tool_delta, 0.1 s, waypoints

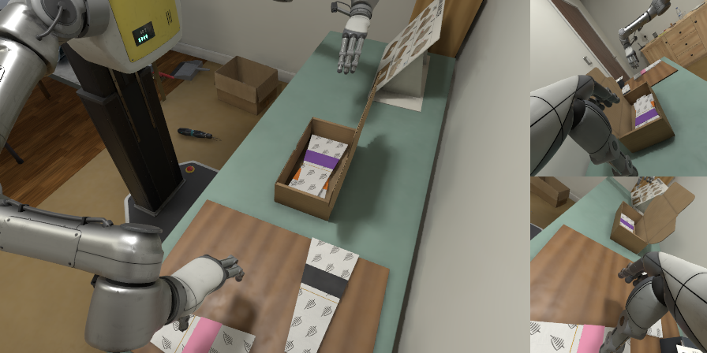R -112 606 219, 2 100 0, 63 -1 78, 104, tips 8 -12 132, 25 114 134, 6 115 135, -11 115 130. L 240 522 879, -11 91 -41, 25 42 87, 104, tips 9 11 133, 25 -111 135, 6 -113 134, -11 -114 131. Base. Camera 1525, 0 76 65, 100 0 0

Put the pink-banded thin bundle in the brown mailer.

R502429502501502473500t500500500i500500500m500500500r500500500 L500500500499500500500t500500500i500497499 B501500500
